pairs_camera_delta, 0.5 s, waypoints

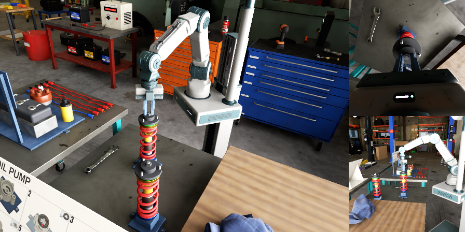R -110 -18 1064, -7 85 52, 98 -3 17, 18. Base. Camera 868, 7 -85 -52

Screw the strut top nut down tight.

position x=-1 y=+1 z=+0 rotation rx=-2.0 ry=+24.4 rz=+14.9 grip=+12 | base forward=+0 left=+0 turn_left=+0.0
